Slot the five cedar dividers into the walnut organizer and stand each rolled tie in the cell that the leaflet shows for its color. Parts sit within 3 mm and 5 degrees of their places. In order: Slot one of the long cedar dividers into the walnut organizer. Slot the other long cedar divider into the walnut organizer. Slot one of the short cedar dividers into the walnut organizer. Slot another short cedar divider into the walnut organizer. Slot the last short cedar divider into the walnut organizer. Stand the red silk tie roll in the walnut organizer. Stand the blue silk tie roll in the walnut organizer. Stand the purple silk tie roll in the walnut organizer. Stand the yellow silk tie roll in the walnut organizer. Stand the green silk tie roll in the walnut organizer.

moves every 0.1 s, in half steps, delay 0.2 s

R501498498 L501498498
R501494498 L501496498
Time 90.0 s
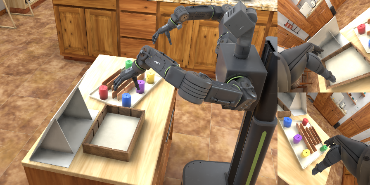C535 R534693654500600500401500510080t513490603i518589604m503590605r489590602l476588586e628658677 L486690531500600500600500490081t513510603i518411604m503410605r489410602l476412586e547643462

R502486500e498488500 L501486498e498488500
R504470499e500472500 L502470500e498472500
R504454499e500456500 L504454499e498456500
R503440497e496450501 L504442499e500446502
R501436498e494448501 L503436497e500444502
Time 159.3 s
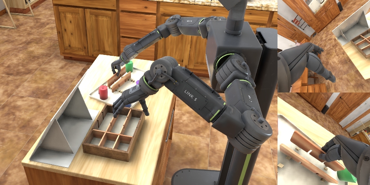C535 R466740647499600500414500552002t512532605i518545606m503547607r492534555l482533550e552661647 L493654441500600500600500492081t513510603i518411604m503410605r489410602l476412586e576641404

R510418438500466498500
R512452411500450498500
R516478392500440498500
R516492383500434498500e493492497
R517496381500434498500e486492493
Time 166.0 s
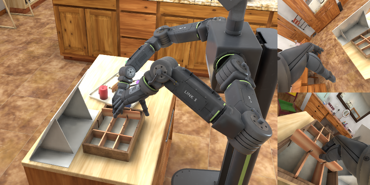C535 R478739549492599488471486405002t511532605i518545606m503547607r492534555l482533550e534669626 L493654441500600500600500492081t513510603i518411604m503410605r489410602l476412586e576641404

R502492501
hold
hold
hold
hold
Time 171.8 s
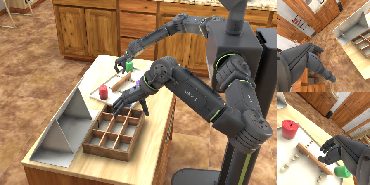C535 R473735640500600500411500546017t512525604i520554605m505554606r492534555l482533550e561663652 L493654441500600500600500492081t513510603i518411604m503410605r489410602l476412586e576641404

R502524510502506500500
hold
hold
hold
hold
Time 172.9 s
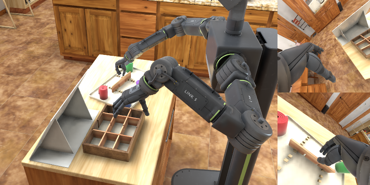C535 R472740643500600500415500552014t512521604i518547606m504547606r492534555l482533550e559665650 L493654441500600500600500492081t513510603i518411604m503410605r489410602l476412586e576641404

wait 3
R502516500
R500534500
R500548500e488518484
R502550500e488516484
R506540499
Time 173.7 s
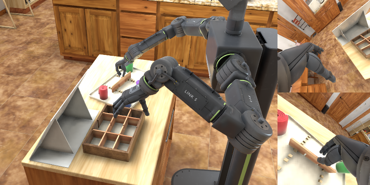C535 R472744643500600500414500552013t512521604i517546605m504547605r492534555l482533550e558668649 L493654441500600500600500492081t513510603i518411604m503410605r489410602l476412586e576641404

R507528496
hold
R504506499
hold
hold
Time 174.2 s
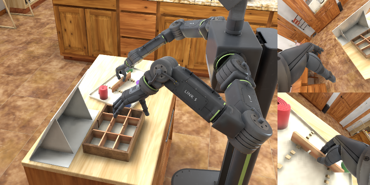C535 R473751643500600500414500552013t512521604i517546605m504547605r492534555l482533550e557670647 L493654441500600500600500492081t513510603i518411604m503410605r489410602l476412586e576641404

hold
Rt500508500
Rt501512500
hold
hold
Rt500506500i501499500
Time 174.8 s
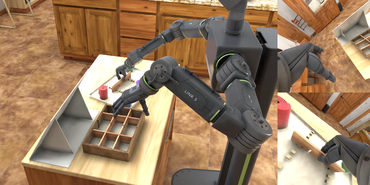C535 R473751643500600500415500552005t513529605i517546606m504547605r492534555l482533550e557670647 L493654441500600500600500492081t513510603i518411604m503410605r489410602l476412586e576641404

Rt500508499i501498499
Rt500510498
Rt500510497m499498499
Rt500509496i499495498m499496498
Rt499505497i499492497m499495498
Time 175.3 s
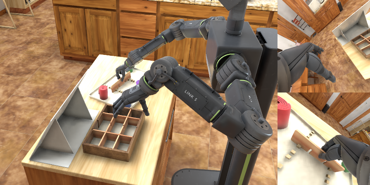C535 R473751643500600500415500552002t513533605i519548606m503548606r492534555l482533550e557670647 L493654441500600500600500492081t513510603i518411604m503410605r489410602l476412586e576641404

hold
hold
hold
R504496499
R505492497
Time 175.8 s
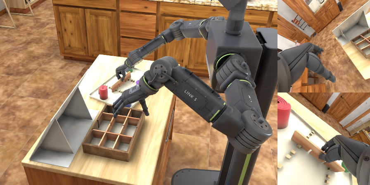C535 R473751643500600500415500552002t512531605i518545605m502546605r492534555l482533550e557670647 L493654441500600500600500492081t513510603i518411604m503410605r489410602l476412586e576641404

R506474499498498500500
R504452499
R504424499
R503402497
R503390485500494500500
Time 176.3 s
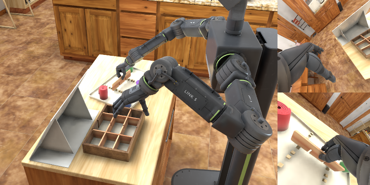C535 R473744642500600500414500551002t512530605i518545605m502546605r492534555l482533550e559666650 L493654441500600500600500492081t513510603i518411604m503410605r489410602l476412586e576641404

R500390467500484500500
R502418432500466500500
R501452401500450498500e492480502
R502478378500440498500
R502492368500436498500
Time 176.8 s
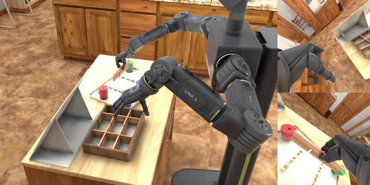C535 R474725633500600500407500537002t512530605i518545605m502546605r492534555l482533550e562659654 L493654441500600500600500492081t513510603i518411604m503410605r489410602l476412586e576641404

R503496366500434498500
R503498366498434499500
R503498364498434499500e454504472
R503500366498434499500
R501498366500436500500
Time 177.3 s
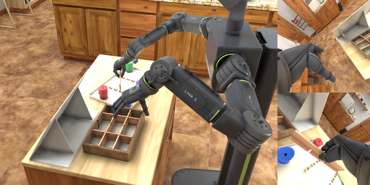C535 R474724605501600500400501491002t512530605i518545605m502546605r492534555l482533550e556660650 L493654441500600500600500492081t513510603i518411604m503410605r489410602l476412586e576641404

R501498366500436500500
R501498366500434500500
R503498366500434498500e435500443
R503498366500434498500e433500436
R504498368500436500500e434500429
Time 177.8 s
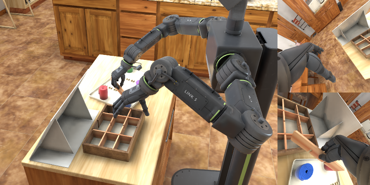C535 R473724577502600502416502446002t512530605i518545605m502546605r492534555l482533550e544661641 L493654441500600500600500492081t513510603i518411604m503410605r489410602l476412586e576641404

R502498368500436500500
R502498368498436500500
R503502372500438500500
R505508380500442500500
R503524401500450500500
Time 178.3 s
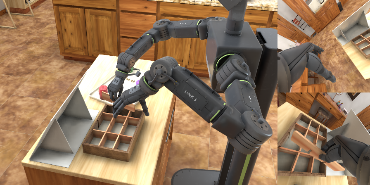C535 R473725549502600503449503414002t512530605i518545605m502546605r492534555l482533550e530662624 L493654441500600500600500492081t513510603i518411604m503410605r489410602l476412586e576641404

R502538423498462500500
R503544452498476500500
R505538476499488502500
R504524491
R502510500500498502500
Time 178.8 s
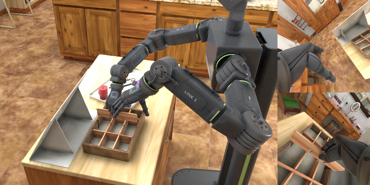C535 R473732534501600503473504404002t512530605i518545605m502546605r492534555l482533550e525669609 L493654440500600500600500492081t513510603i518411604m503410605r489410602l476412586e576641404

R502502501
hold
hold
R500506502497502503500
R500512502493502504500
R500516502491502504500
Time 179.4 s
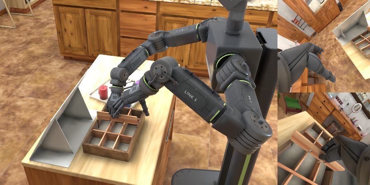C535 R473733533501600503474504404002t512530605i518545605m502546605r492534555l482533550e526670608 L493654441500600500600500492081t513510603i518411604m503410605r489410602l476412586e576641404

R500514500491502506500
R500510500e504506501
hold
R502500501498500500500
hold
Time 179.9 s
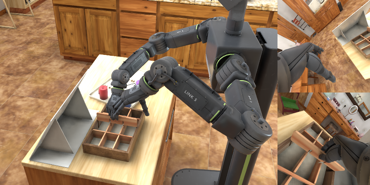C535 R473736533497600498472498404002t512530605i518545605m502546605r492534555l482533550e527672609 L493654441500600500600500492081t513510603i518411604m503410605r489410602l476412586e576641404

hold
hold
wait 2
R504500501500502500500
R504508501
R505514503
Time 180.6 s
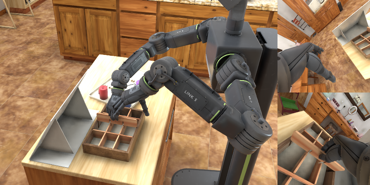C535 R473737533498600498472497404002t512530605i518545605m502546605r492534555l482533550e527672609 L493654441500600500600500492081t513510603i518411604m503410605r489410602l476412586e576641404

R502518501
R502516501
R502512501
hold
hold
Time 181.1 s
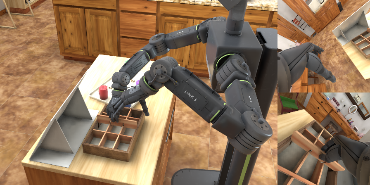C535 R473740533498600498472497404002t512530605i518545605m502546605r492534555l482533550e528674608 L493654441500600500600500492081t513510603i518411604m503410605r489410602l476412586e576641404

R502498501
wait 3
R502500501
R502514501
R502528501
R502538501
R500542502
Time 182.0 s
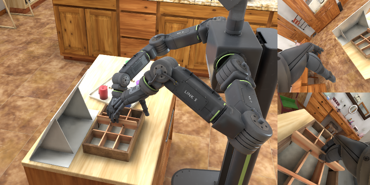C535 R473742533498600498472497404002t512530605i518545605m502546605r492534555l482533550e528675607 L493654441500600500600500492081t513510603i518411604m503410605r489410602l476412586e576641404

R502538501
R502528501
R502516501
R502506501500500502500
hold
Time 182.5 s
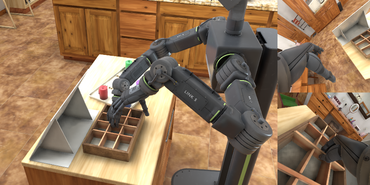C535 R473749533498600498472497404002t512530605i518545605m502546605r492534555l482533550e529680604 L493654441500600500600500492081t513510603i518411604m503410605r489410602l476412586e576641404

hold
hold
Rt500502500i500501500m500501500
Rt500501500i500501500m500500501
Rt500499500m500501500
Rt500499500i500501500m500501500
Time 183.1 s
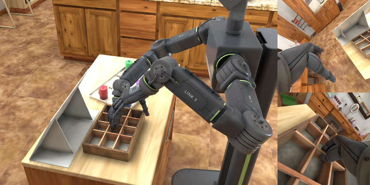C535 R473750533497600498472497404004t512529605i518546605m502546605r492534555l482533550e529680604 L493654441500600500600500492081t513510603i518411604m503410605r489410602l476412586e576641404

Rt500498500i500502500m499502500
Rt500497500i500503500m499503500
Rt501492499i500509500m500509500
Rt501488500i501514501m501514500
Rt501485500i501518501m501518500
Rt500483500i501519500m502518500
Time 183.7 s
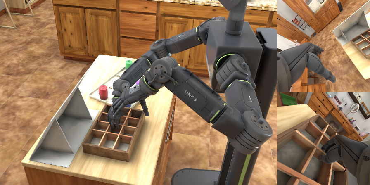C535 R473750533497600498472497404017t512523605i518552605m501553605r492534555l482533550e529680604 L493654441500600500600500492081t513510603i518411604m503410605r489410602l476412586e576641404

Rt500484500i501516500m503516500
hold
hold
hold
R500486502
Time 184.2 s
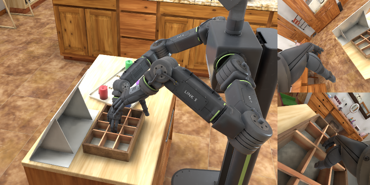C535 R473750533497600498472497404063t512501605i520576606m505577606r492534555l482533550e529680604 L493654441500600500600500492081t513510603i518411604m503410605r489410602l476412586e576641404

R502466501
R500440508500502500500e488462527
R498416517500506500500
R490412544500518500500
R477428577500534498500
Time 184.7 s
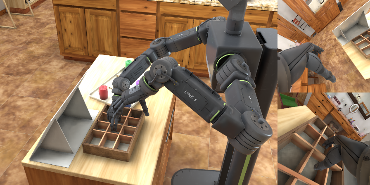C535 R473744533497600498471497404064t512500605i520577606m505578605r492534555l482533550e528675608 L493654441500600500600500492081t513510603i518411604m503410605r489410602l476412586e576641404

R468454608500546498500
R462476626500554498500
R460490635500558498500e528476565
R458496637500558498500
R458498637500558498500
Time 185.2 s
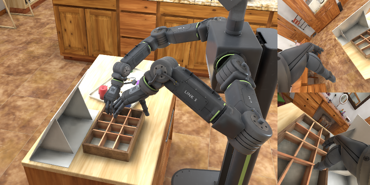C535 R467732552497600499446498416064t512500605i520577606m505578605r492534555l482533550e532667623 L493654441500600500600500492081t513510603i518411604m503410605r489410602l476412586e576641404

R456498638501558498500
R456500638501560498500
R456500638502560500500
R459500633500558500500e516492523
R462498626500554500500e510492516
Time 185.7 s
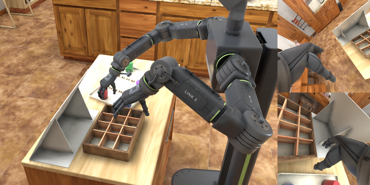C535 R458732581499600500415499447064t512500605i520577606m505578605r492534555l482533550e537665632 L493654441500600500600500492081t513510603i518411604m503410605r489410602l476412586e576641404

R466500611500548500500e504494507
R473504593502540500500
R480510571502530500500
R488516546502520500500
R493516524
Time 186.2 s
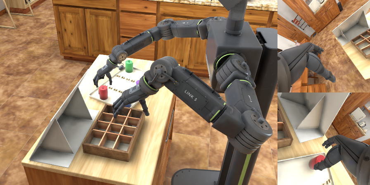C535 R450733604500600500402500479064t512500605i520577606m505578605r492534555l482533550e539664635 L493654441500600500600500492081t513510603i518411604m503410605r489410602l476412586e576641404

R498510511
hold
hold
hold
hold
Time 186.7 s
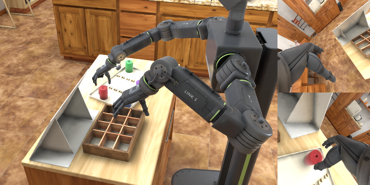C535 R448735609500600500401500486064t512500605i520577606m505578605r492534555l482533550e539665634 L493654441500600500600500492081t513510603i518411604m503410605r489410602l476412586e576641404

R504514499
R504530499
R504542499
R504542501
R504536501
R502526501
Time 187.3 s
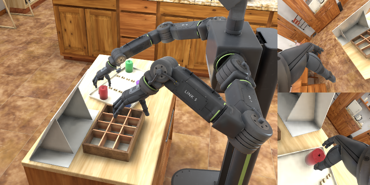C535 R449741609500600500401500486064t512500605i520577606m505578605r492534555l482533550e538668631 L493654441500600500600500492081t513510603i518411604m503410605r489410602l476412586e576641404

R502516501
hold
hold
hold
hold
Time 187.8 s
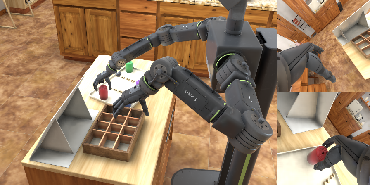C535 R449745609500600500401500486064t512500605i520577606m505578605r492534555l482533550e538670630 L493654441500600500600500492081t513510603i518411604m503410605r489410602l476412586e576641404

Rt500503500i500496500m500495500
Rt500509500i500491500m500489500
Rt500509500i500491500
Rt500508500i500497500m500495500
Rt500498500i500501500m500499500
Rt501511499i500495499m500494498r500500499l500500499
Rt502524496i499487498m500487496r500500498l500500498
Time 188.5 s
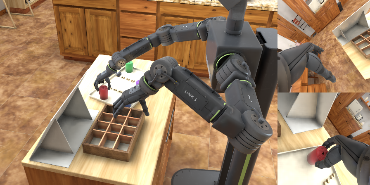C535 R449745609500600500401500486050t512507605i520570606m505569606r492534555l482533550e538670630 L493654441500600500600500492081t513510603i518411604m503410605r489410602l476412586e576641404

Rt502534492i499483497m500483495r500500497l501500498
R502486500t502530493i499485498m500485496l501500498
R502464500t501527494i499484498m500484497r500500498l501501498
R502436500t501519497i499489499m500488498r500500498
R504412501t500512498i499493499m500492499r500500498l500500498
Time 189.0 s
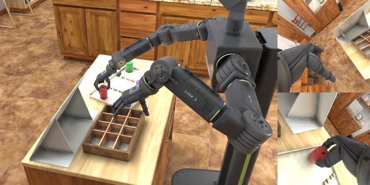C535 R449743608500600500401500486040t513512604i520565605m505564605r492533552l483533547e538669631 L493654441500600500600500492081t513510603i518411604m503410605r489410602l476412586e576641404

R506398492t500508499i499497499m500495499r500500498l500500498e508448533
R511396477t500505499i500498499m499497499r500500498e507448529
R520416444t500503500i500499500m499498500r500501498l500501498e500458516
R532448402t500502500i501500500m500499500r500501499l500501499
R543476371t500502500r500501501l500500501
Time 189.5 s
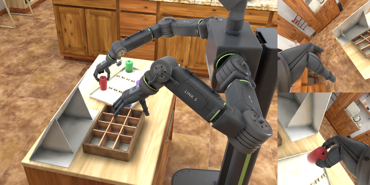C535 R450724605500600500401500486041t513510604i520565605m505564605r492534549l482534544e540660637 L493654441500600500600500492081t513510603i518411604m503410605r489410602l476412586e576641404

R548492353t500502500r500501502l500499502
R548498353498500500500t500501500i499500500r500500503l500499503
R545502360
R539510380m500499499r500499502l500500502e470518452
R533526404t500505500i500499500m500498499
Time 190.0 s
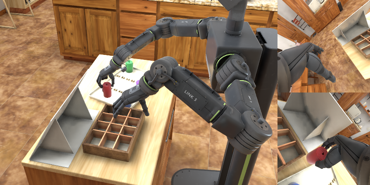C535 R459722576500600500401500486045t513508605i520566605m505565606r492534552l482534547e535662631 L493654441500600500600500492081t513510603i518411604m503410605r489410602l476412586e576641404

R524534435t500510499i500497500m500496499r499500500l501500500
R514534464t501513499i500495500m500495499r500500498l500500498
R507526486m500494499
R505516497t500509499i500496499m499495499r500500498l500500498
Rt500506500i500497500r500500498l501501498
